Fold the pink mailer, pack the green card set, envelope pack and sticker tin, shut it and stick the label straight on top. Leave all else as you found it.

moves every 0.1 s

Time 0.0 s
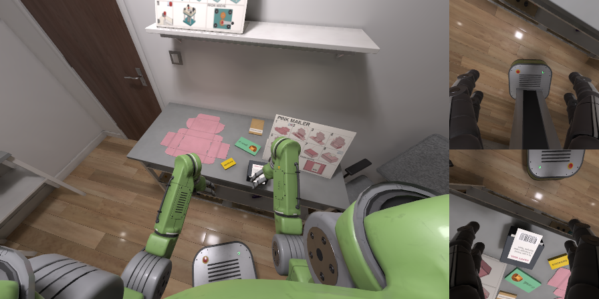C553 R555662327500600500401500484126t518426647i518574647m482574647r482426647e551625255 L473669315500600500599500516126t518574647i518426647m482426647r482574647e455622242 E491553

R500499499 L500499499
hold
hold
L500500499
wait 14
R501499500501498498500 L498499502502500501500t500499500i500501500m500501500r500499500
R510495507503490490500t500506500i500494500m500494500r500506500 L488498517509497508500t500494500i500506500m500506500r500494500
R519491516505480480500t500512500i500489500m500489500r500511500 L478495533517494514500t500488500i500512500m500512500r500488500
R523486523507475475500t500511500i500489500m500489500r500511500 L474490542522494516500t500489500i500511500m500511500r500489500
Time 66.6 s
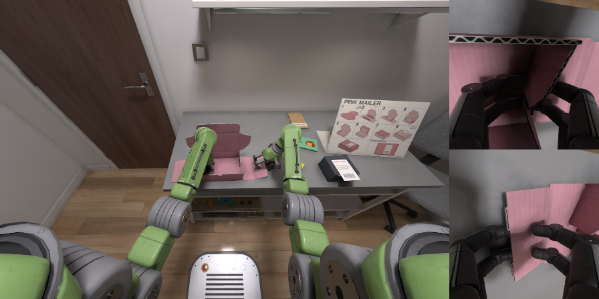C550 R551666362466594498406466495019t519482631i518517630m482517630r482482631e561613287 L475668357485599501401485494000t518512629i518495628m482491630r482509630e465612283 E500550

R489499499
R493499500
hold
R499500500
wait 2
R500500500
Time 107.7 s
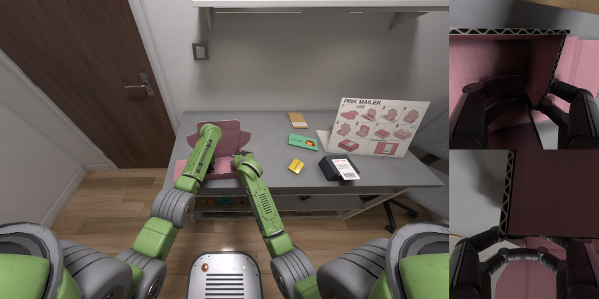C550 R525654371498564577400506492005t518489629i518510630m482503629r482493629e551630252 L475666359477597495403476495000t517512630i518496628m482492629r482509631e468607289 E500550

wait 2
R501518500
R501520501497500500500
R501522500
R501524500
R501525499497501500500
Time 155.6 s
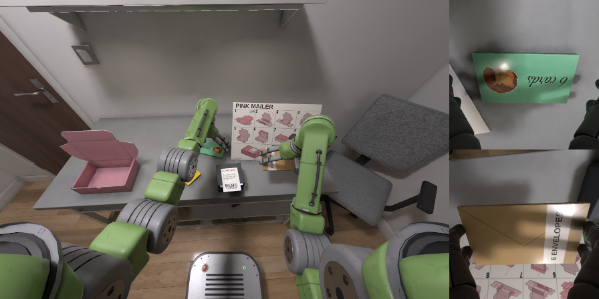C550 R564625344499594534400500499126t518412637i518588637m482589637r482412637e556611260 L484658390500600500405500530126t518600628i518399630m482401631r482601630e469592313 E500550

hold
hold
hold
hold
hold
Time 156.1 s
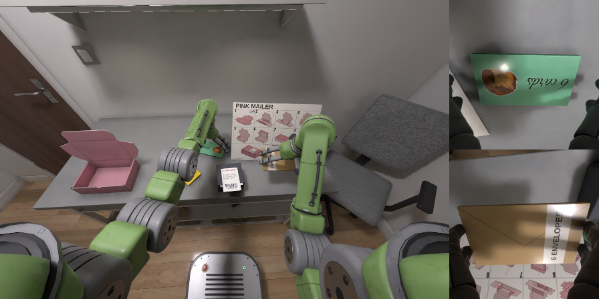C550 R564625344499594534400500499126t518412637i518588637m482589637r482412637e556611260 L484658390500600500405500530126t518600628i518400630m482402631r482600630e469592314 E500550

hold
hold
L499498499
hold
hold
hold
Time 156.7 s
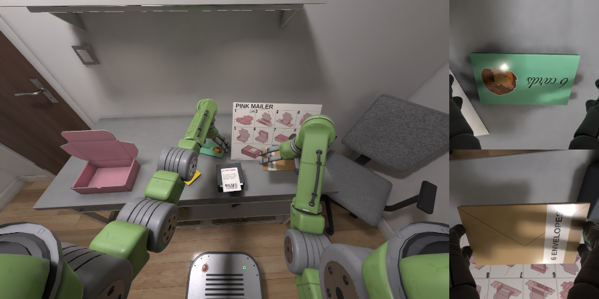C550 R564625344499594534400500499126t518412637i518588637m482589637r482412637e556611260 L484658390500600500405500530126t518600628i518400630m482402631r482600630e469592314 E500550

L500505498
L500510498
L499513498
Rt500513506i500482508m500477510r500525510 L499511499
L499507499
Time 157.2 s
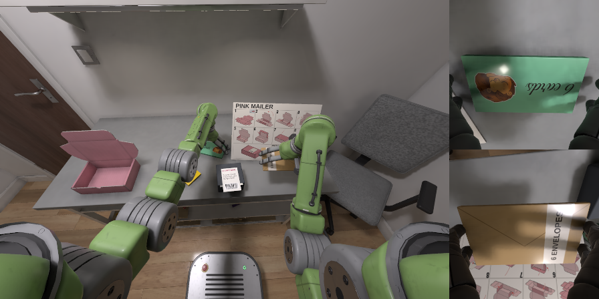C550 R564625344499594534400500499126t518412637i518589637m482589637r482412637e556611260 L484663390500600500405500530126t518600628i518400630m482402631r482600630e469594314 E500550

hold
hold
Lt500498502i500503502m500503502r500497502
Lt500492507i500510506m500509506r500490506
Lt500489509i500513508m500513508r500487508
Lt500488509i500512508m500511508r500488508
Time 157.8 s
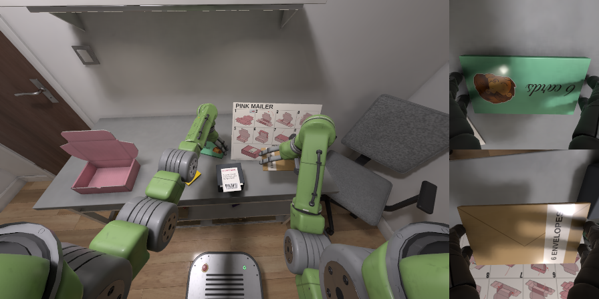C550 R564625344499594534400500499126t518412637i518589637m482589637r482412638e556611260 L484663390500600500405500530126t518591636i518410636m482411637r482590636e469594314 E500550

Lt500487509m500507505
Lt500498501i500504502m500505503r500495503
Lt500493503i500515507m500516507r500486507
Lt500486506i500526510m500527510r500475510
Lt500483507i500529510m500530510r500471510
Li500527510
hold
Lr500471511
hold
L499499498
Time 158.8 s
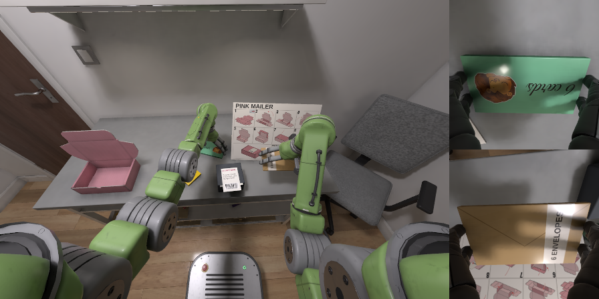C550 R564625344499594534400500499126t518412637i518589637m482589637r482412638e556611261 L484663390500600500405500530126t518588637i518413638m482414639r482589637e469594315 E500550

L499487498501500500500
L499474498503500500500
L497464496505499499500
L493463490506499499500
Rt500512505i500481508m500475510 L486461483510499498500e489515471
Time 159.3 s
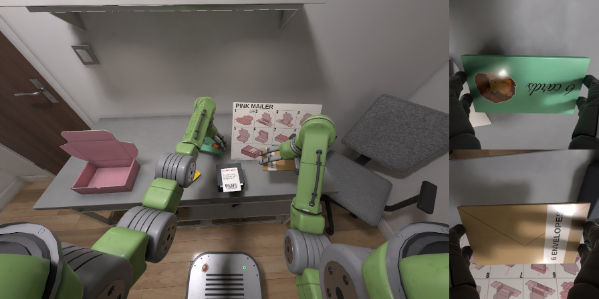C550 R564625344499594534400500499126t518412637i518589637m482589637r482412638e556611260 L483651389501600506404499529126t518588637i518413639m482414639r482589637e467594309 E500550

L480461477514498497500e486525460
L475462470517497497500
L471465467517497497500
L467471464511495497500
L464478463505493498500
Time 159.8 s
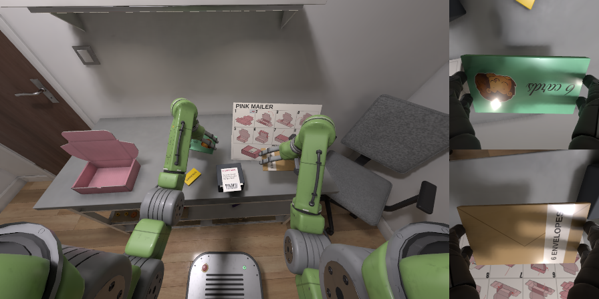C550 R564625344499594534400500499126t518412637i518589637m482589637r482412638e556611261 L470633375505594533403497523126t518588637i518413639m482414639r482589637e460607286 E500550

L462485462501492499500
L461489461500491499500
L462491458499491499500
L464492456499490499500t500483507i500525509r500470511
L467492456499491499500
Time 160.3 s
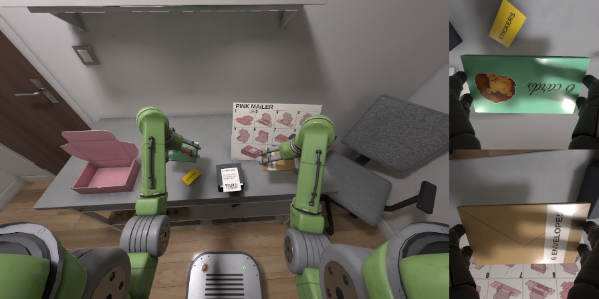C550 R564625344499594534400500499126t518412637i518589637m482589637r482412638e556611261 L451627355502594535400499508126t518588637i518413638m482414639r482589637e454609267 E500550

L471493460499492499500
L482495475499495500500
L493499490
L499500499499499500500
hold
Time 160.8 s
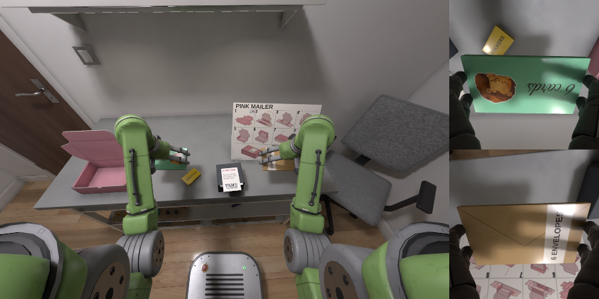C550 R564625344499594534400500499126t518412637i518589637m482589637r482412638e556612261 L443625344500594534400500500126t518588637i518413638m482414639r482589637e453609259 E500550

hold
hold
hold
L500500498
hold
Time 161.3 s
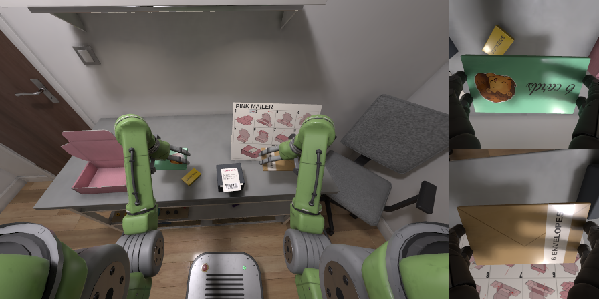C550 R564625344499594535400500499126t518412637i518589637m482589637r482412638e556612261 L443625344500594534400500500126t518588637i518413638m482414639r482589637e453609259 E500550

hold
hold
hold
B500504500
Lt500482507m500527509r500469511 B499511501
B498519502
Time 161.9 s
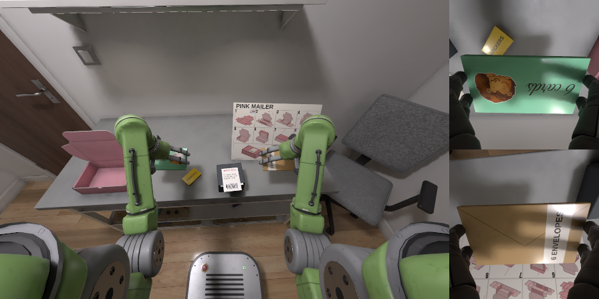C550 R564625344499594534400499499126t518412637i518589637m482589637r482412638e555612261 L443625344500594534400500500126t518588637i518413638m482413639r482588637e451609259 E500550

B498527503
B497535503
B497542504
B496548505
B496553505
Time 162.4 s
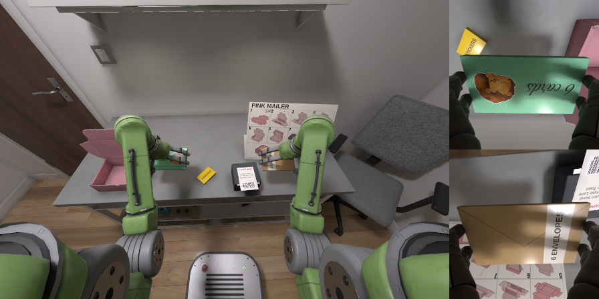C550 R564625344499594534400500499126t518412637i518589637m482589637r482412638e556611261 L443625344500594534400500500126t518588637i518413638m482413638r482588637e452609259 E500550

B495558505
B494563506
B494567507
B494570507
B494571507
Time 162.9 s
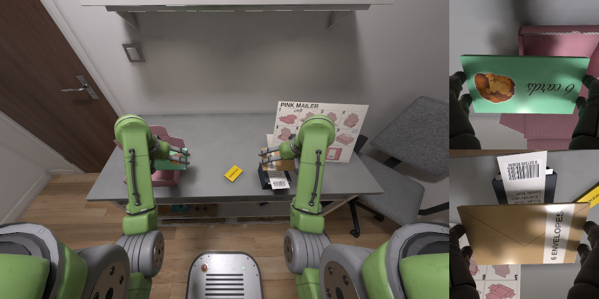C550 R564625344499594535400500499126t518412637i518589637m482589637r482412638e556612261 L443625344500594534400500500126t518588637i518413638m482413638r482588637e452609259 E500550

Lm500529510 B493572507
B494572507
B494571506
B494569506
B494566506
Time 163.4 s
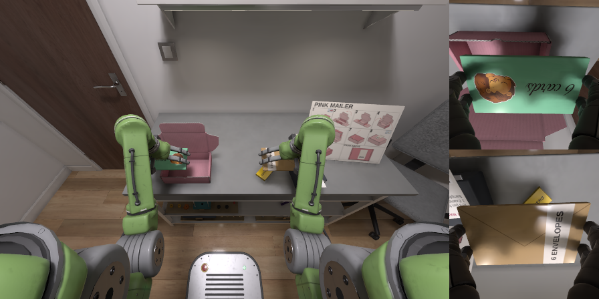C550 R564625344500594534400500499126t518412637i518589637m482589637r482412638e557612261 L444625344500594534400500500126t518588637i518413638m482413638r482588637e453609259 E500550

B495563507
B495558506
B495553505
B496546504
B497540504
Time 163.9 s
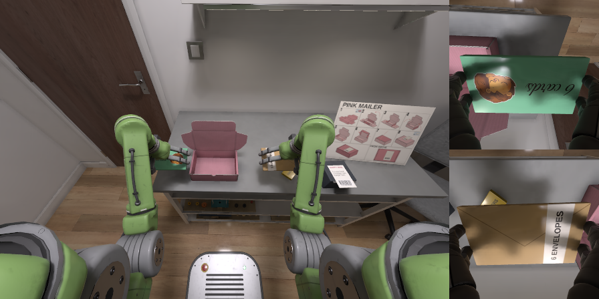C550 R565625344500594534400500499126t518412637i518589637m482589637r482412638e557612261 L444625344500594534400500500126t518588637i518413638m482413638r482588637e454609259 E500550

B497533503
B498525503
B499517502
B499510501
hold
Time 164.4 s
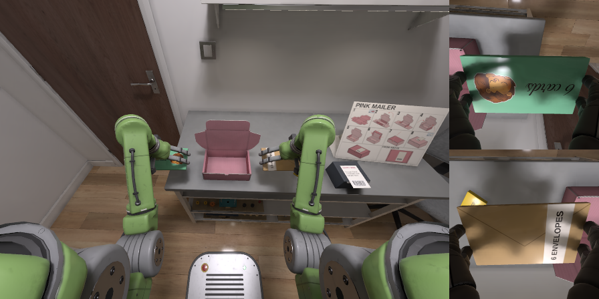C550 R565625344500594534400500499126t518412637i518589637m482589637r482412638e557612261 L444625344500594534400500500126t518588637i518413638m482413638r482588637e454609259 E500550

hold
hold
hold
hold
hold
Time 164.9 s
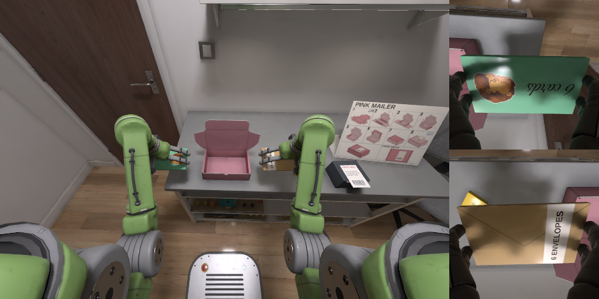C550 R564625344499594534400500499126t518412637i518589637m482589637r482412638e556612261 L443625344500594534400500500126t518588637i518413638m482413638r482588637e452609259 E500550

L521504503497500500500
L544508506494501500500
L557510509493501500500
L557510509493501500500
L556510509493501500500
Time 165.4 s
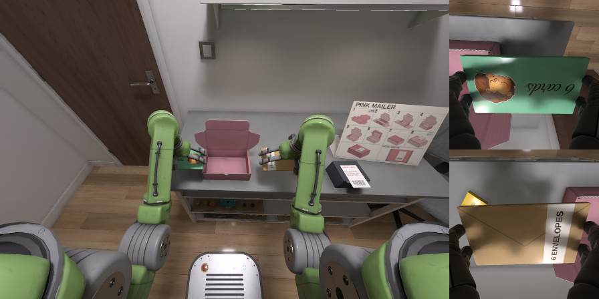C550 R564625344500594534400500499126t518412637i518589637m482589637r482412638e556612261 L463630347500597525400500501126t518588637i518413638m482413638r482588637e457606265 E500550

L555510508494501500500
L555510508494501499500
L554510508493501499500
L551510510493501499500
L547511511493501499500
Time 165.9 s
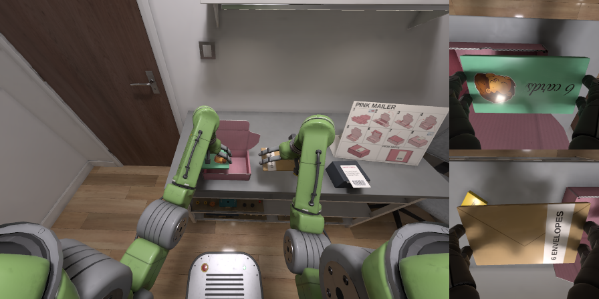C550 R564625344500594535400500499126t518412637i518589637m482589637r482412638e556612261 L491635352499599512400499502126t518588637i518413638m482413638r482588637e467600276 E500550

L540512513493500499500
L532513513492500499500
L521516511494500499500
L513519508496500499500
L505523504
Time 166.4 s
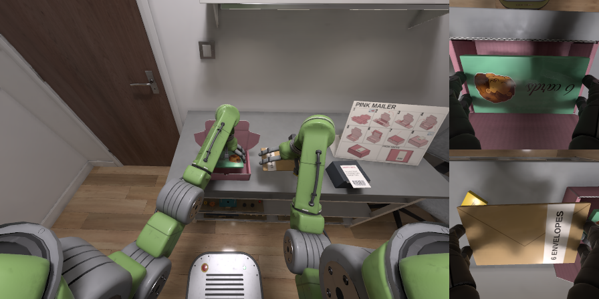C550 R564625344499594534400500499126t518412637i518589637m482589637r482412638e556612260 L506644357499600500400499502126t518588637i518413638m482413638r482588637e475596288 E500550

L501524501
L499524499i500524509
L498522499
L499520499
L499519499
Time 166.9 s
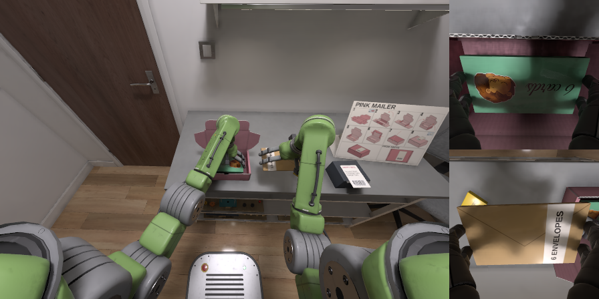C550 R564625344499594534400500499126t518412637i518589637m482589637r482412638e556611261 L506656358500600500400500502126t518588637i518413638m482413638r482588637e475603288 E500550

L499519499
L499518499
L499511499
hold
hold
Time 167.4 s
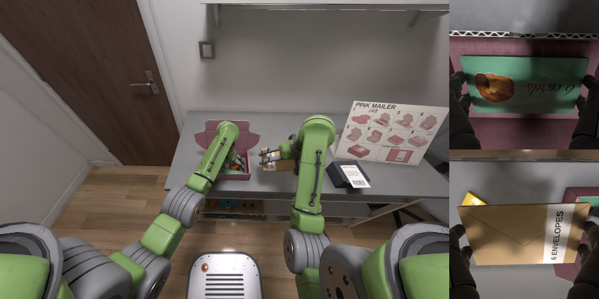C550 R564625344499594534400500499126t518412637i518589637m482589637r482412638e556612261 L506662358500600500400500502126t518588637i518413638m482413638r482588637e475606288 E500550

L500501499t500487506i500518508m500522509r500477509
Lt500496502i500506503m500507504r500493504
Lt500501500i500499500m500499500r500501500
Lt500501499i500499499m500499499r500501499
Lt500501498i500499498m500499498r500501498
Lt500502498i500498498m500498498r500502498
Lt500503498i500497498m500497498r500503498
hold
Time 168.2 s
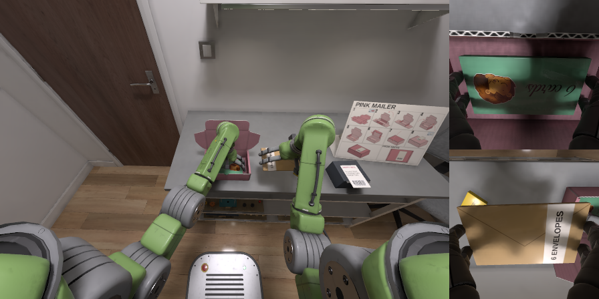C550 R564625344499594534400500499126t518412637i518589637m482589637r482412638e556611261 L506663358500600500400500502126t518592634i518409635m482409636r482592635e475606288 E500550

L499496499i500498499m500498498
L499481499m500498499
L499465498
L498456498
L494455495
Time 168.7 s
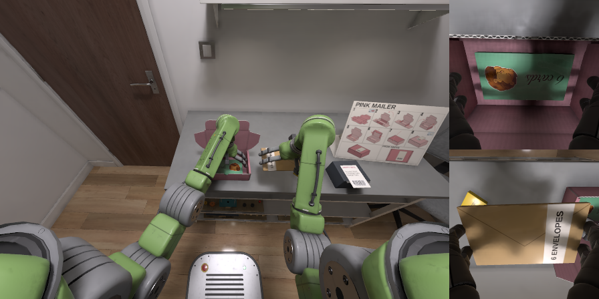C550 R564625344499594534400500499126t518412637i518589637m482589637r482412638e556611261 L506652358500600501400500502126t518593634i518407634m482406634r482593634e475601288 E500550

L486456491
L477458486t500497502i500503502m500502501r500497502
L464467485502500500500t500492506i500508506m500508505r500491506
L454477486506499500500t500489509i500512508m500511508r500488509
L446486487508499500500t500490507i500513508m500511507r500488508
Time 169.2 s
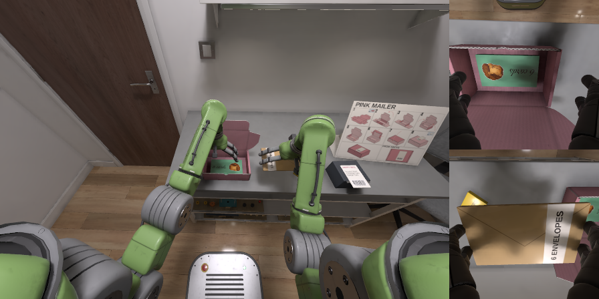C550 R564625344499594534400499499126t518412637i518589637m482589637r482412638e556611261 L493633352501600505400500502126t518586639i518414639m482412638r482586639e468594280 E500550

L444490488509499500500t500489507i500512507m500512508r500488507
L443492489509499501500t500489505i500511505m500513506r500487505
L443493489509499501500i500510503m500512504r500489503
L443493489509499501500t500494501i500510501m500512502r500490501
Rm500474510r500524509 L443493489509499500500t500495500i500512500m500511500r500489500
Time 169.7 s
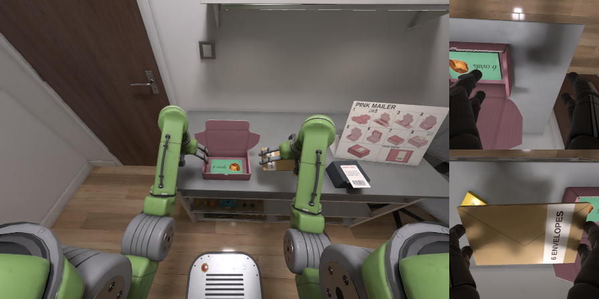C550 R564625344499594534400499499126t518412637i518589637m482589637r482412638e556611261 L465628348501598522400501501123t518571647i518432647m482431647r482568647e457605267 E500550

L443492489509499501500t500495500i500512500m500512500r500488500
L446492489509499501500t500493500i500512500m500511500r500488500
L462495492506499501500t500491500i500511500m500512500r500489500
L480498496503500501500t500491500i500505500m500505500r500495500
L493499499501500501500t500491500i500504500m500505500r500496500
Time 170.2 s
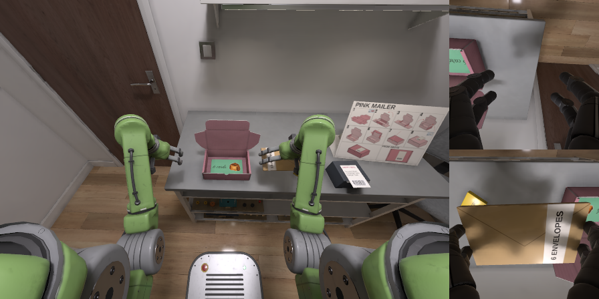C550 R564625344499594535400500499126t518412637i518589637m482589637r482412637e556612261 L443625344500594534400500500094t518559647i518449647m482448647r482551647e452610260 E500550

Lt500491500e497517510
L500499499t500501500i500506500m500505500r500494500
Lt500495501i500515500m500515500r500485500
R496500499 Lt500498499i500499500m500501500r500501500
R478504503497500500500 Lt500496499i500496500m500496500r500505500
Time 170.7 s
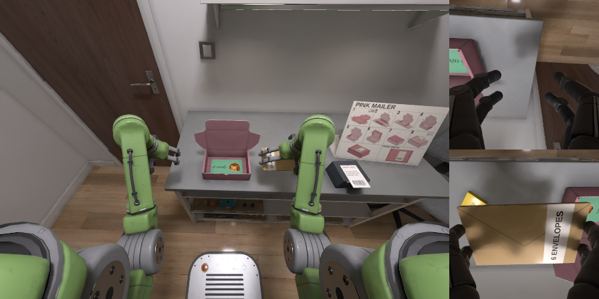C550 R564625344499594535400500499126t518412637i518589637m482589637r482412637e556612261 L442625344500594534400500500076t518550647i518458647m482458647r482542647e452610260 E500550

R458509507494501500500 Li500493500r500507500
R447511510492501500500
R445512510492501500500
R445512509493501500500
R445512509493501500500
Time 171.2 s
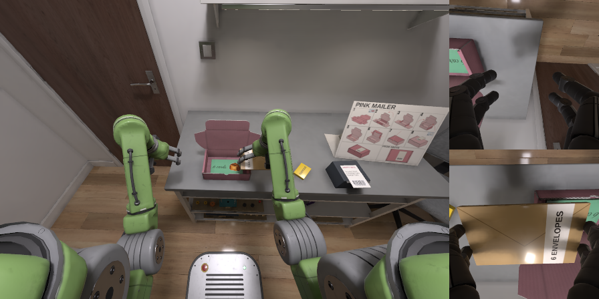C550 R539631349501598522400500501126t518412637i518589637m482589637r482412637e550607268 L442625344500594534400500499082t518549646i518451647m482451647r482548647e452610260 E500550

R446512509492501501500
R447511510492501501500
R453512511493500501500
R460513513493500501500
R468514514492500501500
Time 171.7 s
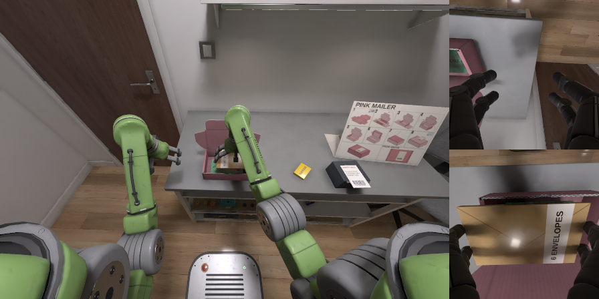C550 R514638354501600508400501503126t518412637i518589637m482589637r482412637e539600281 L442625344500594534400500499082t518549646i518451647m482451647r482548647e452610260 E500550

R476515514492500501500
R486518510495500502500
R494522505
R500524501 L501499498
R502525500
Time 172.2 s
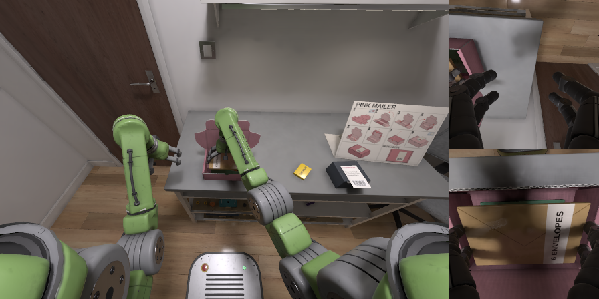C550 R506648358500600499400500503126t518412637i518589637m482589637r482412637e535601288 L442625344500594534400500500082t518549646i518451647m482451647r482548647e452610259 E500550

R502523500
R501521500
R500519499
R500518499
R501511499
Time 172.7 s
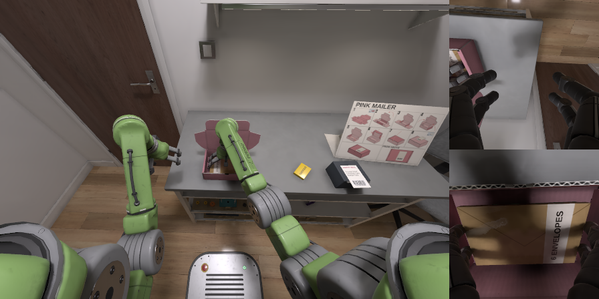C550 R506659358500600500400500503126t518412637i518589637m482589637r482412637e536607287 L442625344500594534400500500082t518549646i518451647m482451647r482548647e452610259 E500550

hold
hold
R501501499500500499500
hold
hold
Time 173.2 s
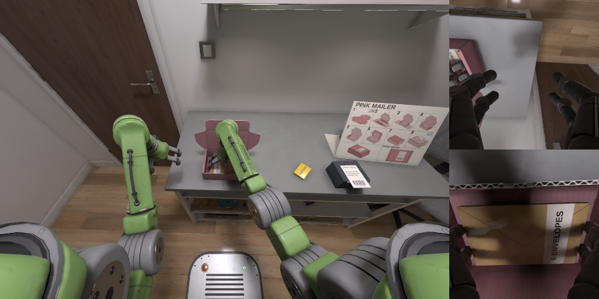C550 R506660359500600500400500502126t518412637i518589637m482589637r482412637e536608287 L442625344500594534400500500082t518549646i518451647m482451647r482548647e452610260 E500550

Rt500510504i500486506m500481508r500518507
Rt500503501i500496502m500494503r500506503
Rt500499500i500501500m500501500r500499500
Rt500499499i500501499m500501499r500499499
Rt500498499i500501499m500501499r500499499
Rt500498498i500501499m500501499r500498499
R500499499t500497497i500502499m500502499r500497498
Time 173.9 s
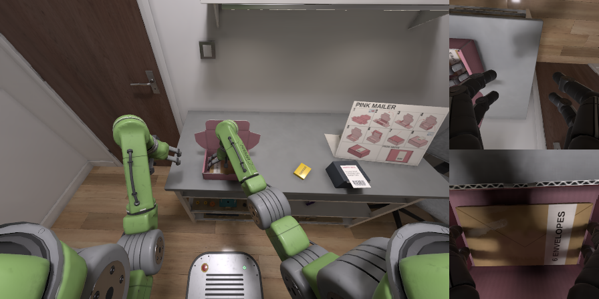C550 R506661358500600500400500503126t518408634i518593634m482593634r482408635e536608287 L442625344500594534400500500082t518549646i518451647m482451647r482548647e452610260 E500550

Ri500502499m500502499
Rt500499499i500502499r500498499
Rt500499500m500502499r500498499
R501496499t500499500i500501499r500498499
R501482499
R501466498t500499500
